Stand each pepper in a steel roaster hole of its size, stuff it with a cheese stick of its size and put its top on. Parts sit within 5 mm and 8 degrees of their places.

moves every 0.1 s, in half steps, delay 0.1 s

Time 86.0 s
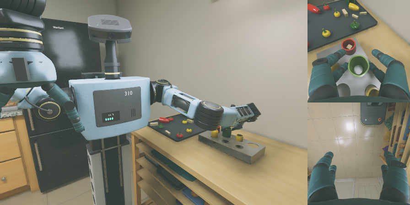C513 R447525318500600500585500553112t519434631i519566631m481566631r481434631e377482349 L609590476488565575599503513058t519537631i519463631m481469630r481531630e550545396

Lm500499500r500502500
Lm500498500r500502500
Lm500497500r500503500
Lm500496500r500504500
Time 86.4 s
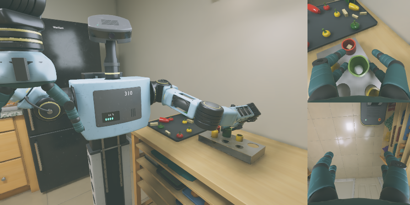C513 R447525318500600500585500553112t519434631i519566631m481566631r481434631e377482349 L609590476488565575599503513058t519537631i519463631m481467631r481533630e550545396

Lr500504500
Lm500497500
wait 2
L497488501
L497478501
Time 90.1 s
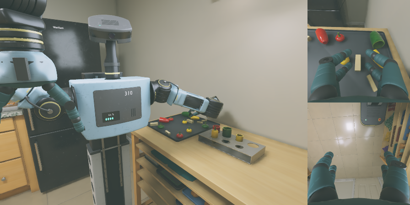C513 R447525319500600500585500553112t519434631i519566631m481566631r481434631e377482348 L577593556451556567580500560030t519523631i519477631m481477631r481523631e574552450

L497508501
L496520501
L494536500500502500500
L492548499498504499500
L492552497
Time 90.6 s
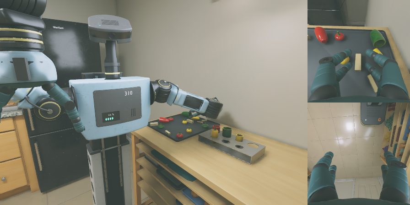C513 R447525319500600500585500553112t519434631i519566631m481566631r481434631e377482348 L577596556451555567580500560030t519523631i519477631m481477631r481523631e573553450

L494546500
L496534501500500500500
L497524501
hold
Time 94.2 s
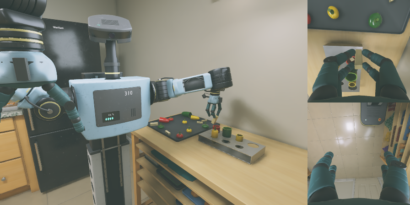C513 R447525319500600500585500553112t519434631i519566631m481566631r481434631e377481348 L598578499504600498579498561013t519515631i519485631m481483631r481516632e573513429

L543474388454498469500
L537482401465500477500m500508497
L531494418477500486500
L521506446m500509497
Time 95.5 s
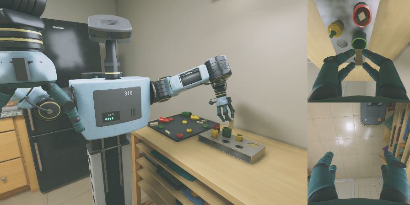C513 R447525319500600500585500553112t519434631i519566631m481566631r481434631e377482349 L608577474523593471579500562013t519515631i519485631m481484631r481516631e567503424

L496502505515500512500
L498502506514500513500
L498506506514500513500r500489497
L496514505
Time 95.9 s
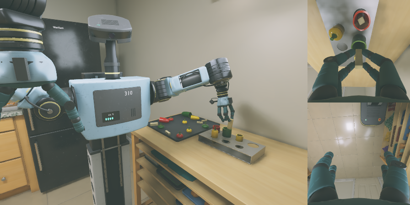C513 R447525318500600500585500553112t519434631i519566631m481566631r481434631e377482349 L608577475517596478579500562013t519515631i519485631m481484631r481516631e567505421

L494524504
L494530504
L494532506m500510496r500489496
L494532504m500511496r500488496
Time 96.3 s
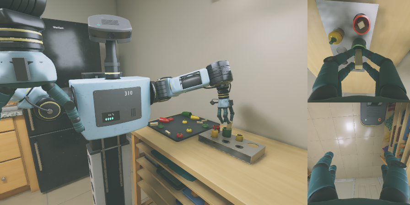C513 R447525318500600500585500553112t519434631i519566631m481566631r481434631e377482349 L608581476513598482579501562013t519515631i519485631m481484631r481516632e567508420

L496528505
L497524503
L497516503t500506500i500494500m500505497r500494496
L497510503t500509500i500492500m500501497r500498496
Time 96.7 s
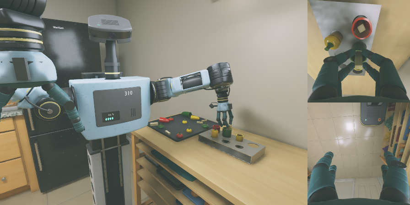C513 R447525319500600500585500553112t519434631i519566631m481566631r481434631e377482349 L607586477513597482579501562013t519515631i519485631m481484631r481516632e568510421

Lm500500497r500499496
L497500501m500499498r500500497
Lm500499499r500501499
Li500499500m500498500r500502500
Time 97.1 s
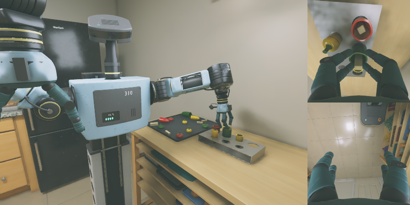C513 R447525319500600500585500553112t519434631i519566631m481566631r481434631e377482349 L607588477513597482579501562029t519523631i519478631m481482629r481517629e569510422

Lm500498501r500503501
Lm500496502r500505502
Lm500496502r500505502
Lr500504502
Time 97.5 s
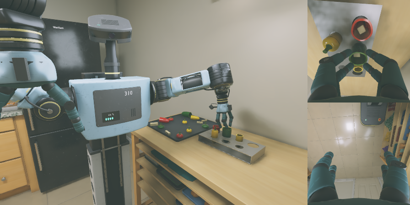C513 R447525319500600500585500553112t519434631i519566631m481566631r481434631e377482349 L607588477513597482579501562030t519523631i519477631m481480630r481519629e569510421

hold
hold
hold
hold
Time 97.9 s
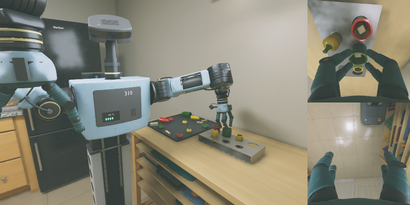C513 R447525319500600500585500553112t519434631i519566631m481566631r481434631e377482349 L607588477513597482579501562030t519523631i519477631m481477631r481523631e569510421

hold
L497488501
L497478503e498502495
L493468508e497498497
L486468516t500495500i500505500m500505500r500495500
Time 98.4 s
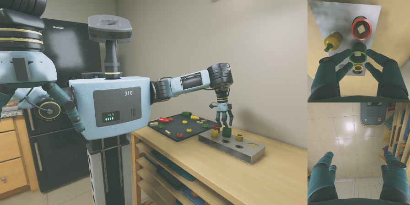C513 R447525319500600500585500553112t519434631i519566631m481566631r481434631e377482349 L607586477513597482579501562030t519523631i519477631m481477631r481523631e568510421

L471474534502502501500
L458484555502506501500i500504500m500504500
L442494577504510501500t500497499i500506498m500505498r500495498
L431500595504516499500t500501500i500501500m500501500r500499500
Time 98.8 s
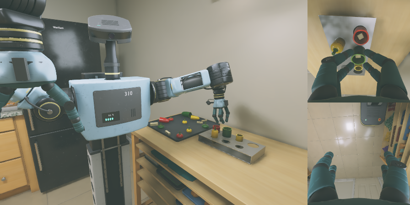C513 R447525318500600500585500553112t519434631i519566631m481566631r481434631e377482349 L602582483513598483580500560021t519519631i519481631m481481631r481519631e569509423

L423506605508522501500t500500501
L423510607508526501500t500500501m500499501
L423510607510528501500
L423510607510528501500
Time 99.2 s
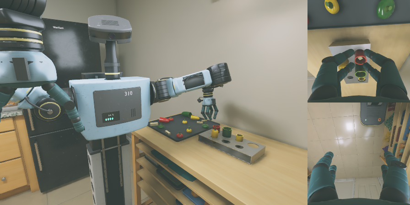C513 R447525319500600500585500553112t519434631i519566631m481566631r481434631e377482349 L590583501511598485587498549020t519519631i519482631m481482631r481518631e573510434

L420510608512530502500
L422510608512530502500
L422510608510530501500
L423510607510530501500
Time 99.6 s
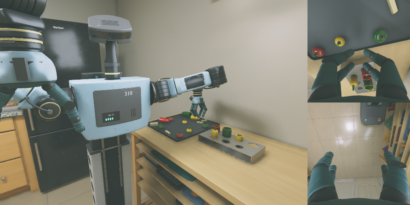C513 R447525319500600500585500553112t519434631i519566631m481566631r481434631e377482349 L577585519507599489594497533020t519518631i519482631m481482631r481518631e575513449

L421510606510530501500
L421510606509530503500
L422512608509528503500
L422512608509528503500
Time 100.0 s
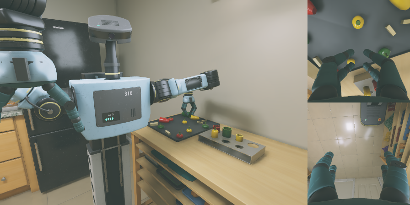C513 R447525319500600500585500553112t519434631i519566631m481566631r481434631e378482348 L564587537504600493599497516020t519518631i519482631m481482631r481518631e574517466

L422512608509530503500
L423510607509530503500
L421510606509528503500
L424510603508522503500
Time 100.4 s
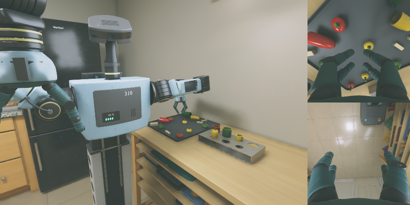C513 R447525319500600500585500553112t519434631i519566631m481566631r481434631e378482348 L550589556501600496600499498020t519518631i519482631m481482631r481518631e569525482

L430508592506516500500
L441508579506510500500
L456506559504506499500
L469504540
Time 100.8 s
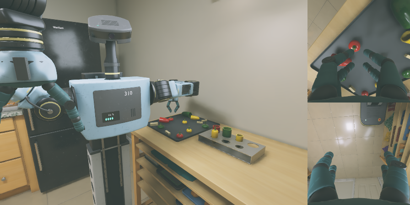C513 R447525319500600500585500553112t519434631i519566631m481566631r481434631e378482348 L539591572500600499599500488020t519518631i519482631m481482631r481518631e558533497

L484500522
hold
hold
hold
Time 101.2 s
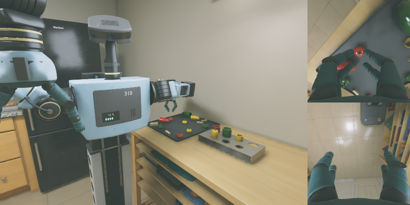C513 R447525319500600500585500553112t519434631i519566631m481566631r481434631e378482348 L536591576500600500599500488020t519518631i519482631m481482631r481518631e553536501

hold
hold
hold
L500498500
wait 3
L500508500
L500520500
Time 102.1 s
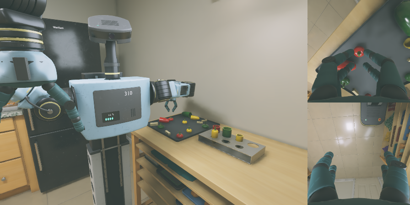C513 R447525319500600500585500553112t519434631i519566631m481566631r481434631e378482348 L536591576500600500599500488020t519518631i519482631m481482631r481518631e553535501

L501538503
L502550505
L502552505
L501548503
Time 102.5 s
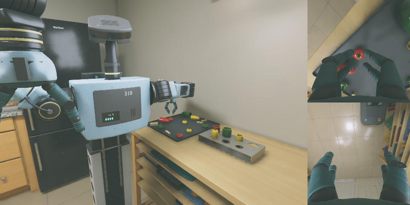C513 R447525319500600500585500553112t519434631i519566631m481566631r481434631e378482348 L537596576500600500599500488020t519518631i519482631m481482631r481518631e552537502

L500534500
L498524499
L498512499
hold
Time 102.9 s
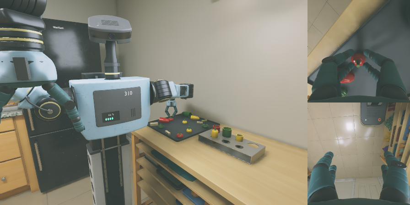C513 R447525319500600500585500553112t519434631i519566631m481566631r481434631e378482348 L537603577500600500599500488020t519518631i519482631m481482631r481518631e551539502

hold
Lt500494500i500505500m500505500r500495500
hold
Lt500494500i500505500m500505500r500495500
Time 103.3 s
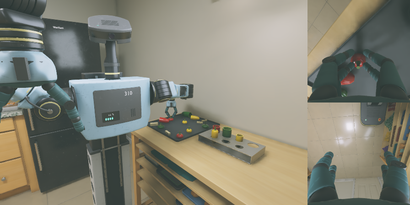C513 R447525319500600500585500553112t519434631i519566631m481566631r481434631e378482348 L537604577500600500599500488015t519516631i519484631m481484631r481517631e551539502

Lt500494500i500505500m500505500r500495500
Lt500494500i500505500m500505500r500495500
Lt500494500i500505500m500505500r500495500
Lt500495500i500505500m500505500r500495500
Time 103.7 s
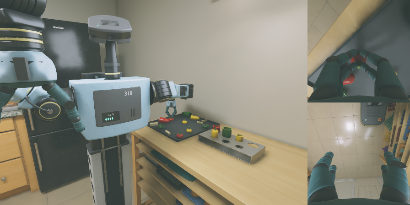C513 R447525319500600500585500553112t519434631i519566631m481566631r481434631e378482348 L537604577500600500599500488002t519508632i519490631m481489631r481511631e551539502

Li500505500m500500499r500500499
L498500499t500497498i500503498m500505498r500496498
Lt500496497i500506496m500508496r500492496
Lt500497498i500504498m500507498r500494498
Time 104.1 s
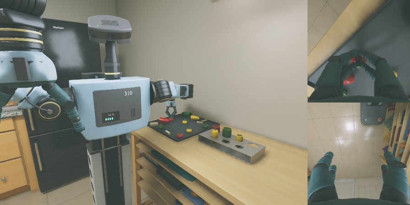C513 R447525319500600500585500553112t519434631i519566631m481566631r481434631e378482348 L537604577500600500599500488000t519505631i519492631m481490631r481511631e551539502

Li500504498m500506498r500494498
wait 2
L498488499
L501476498
L505462493
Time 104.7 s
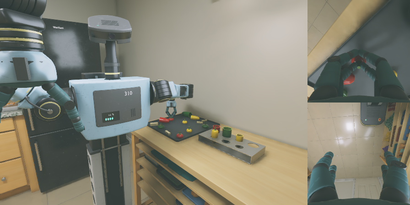C513 R447525319500600500585500553112t519434631i519566631m481566631r481434631e378482348 L537604577500600500599500488000t519505631i519492631m481490631r481511631e551539502

L510454482500498500500
L526450460500494500500
L540450440500486500500t500498499
L556456418500476500500
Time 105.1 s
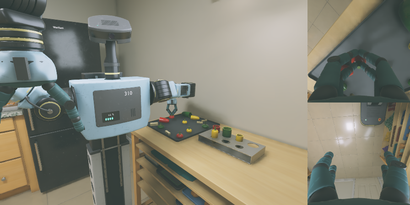C513 R447525319500600500585500553112t519434631i519566631m481566631r481434631e378482348 L538597574500600500599500489000t519505631i519492631m481490631r481511631e555536500

L565462404500468500500
L570468395500462500500
L569472393498458499500i500503499
L569474393497456501500
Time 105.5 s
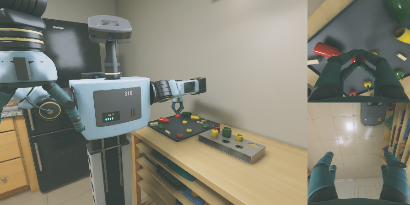C513 R447525319500600500585500553112t519434631i519566631m481566631r481434631e378482349 L549590559500600501600500505000t519505631i519492631m481490631r481511631e567527485

L569474393497456501500e535454392
L571474393497456501500e528460389
L569476393498456499500e520466388
L569476393498456499500e511470394
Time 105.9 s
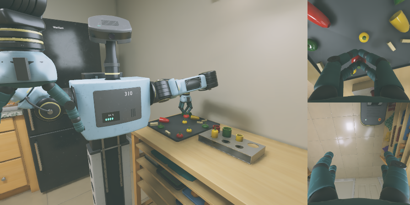C513 R447525319500600500585500553112t519434631i519566631m481566631r481434631e378482349 L561586541500600501595499531000t519505631i519492631m481490631r481511631e574518466

L568476395498456499500e504476391
L568476395497456501500
L568476395497456501500
L571476393498456499500
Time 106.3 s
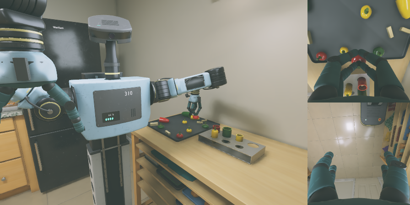C513 R447525319500600500585500553112t519434631i519566631m481566631r481434631e378482349 L573582523500600501584499554000t519505631i519492631m481490631r481511631e575513447

L570476395498458499500
L568480396498462499500
L565486404498470499500
L556496418498478499500
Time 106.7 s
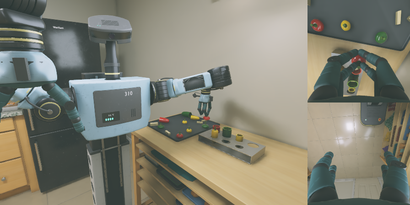C513 R447525318500600500585500553112t519434631i519566631m481566631r481434631e378482349 L586578505500600501568499573000t519505631i519492631m481490631r481511631e572512430

L546504435
L529514459498494499500
L515518480
L505514493498498499500
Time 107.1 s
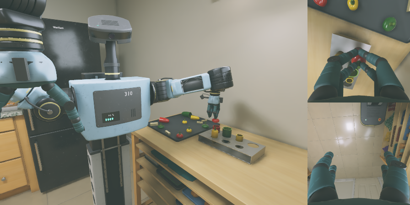C513 R447525318500600500585500553112t519434631i519566631m481566631r481434631e377482349 L594578493500600501561499579000t519505631i519492631m481490631r481511631e569513421

hold
L497502501
hold
hold
L497498501
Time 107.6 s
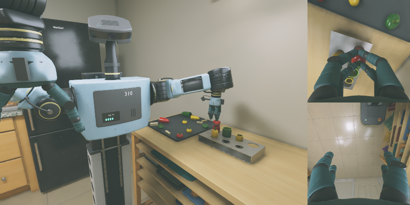C513 R447525318500600500585500553112t519434631i519566631m481566631r481434631e377482349 L595580492500600500560500580000t519505631i519492631m481490631r481511631e569513421

hold
hold
L497498503
hold
hold
L497498501
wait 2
